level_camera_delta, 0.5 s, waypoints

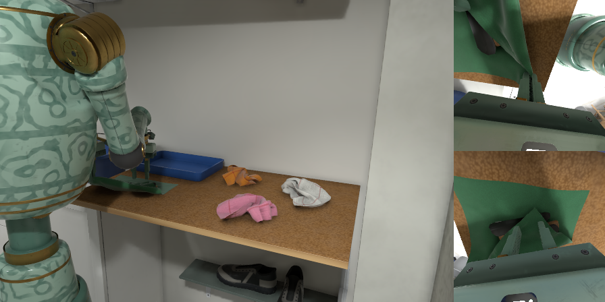R -311 395 1154, -1 100 1, 100 1 -7, 36. L -465 382 1086, 0 100 0, -44 0 -90, 3. Base. Camera 440, 0 25 97, 100 -1 0

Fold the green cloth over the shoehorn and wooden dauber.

R496507477500497500500 L500500500500500500502 B500500500
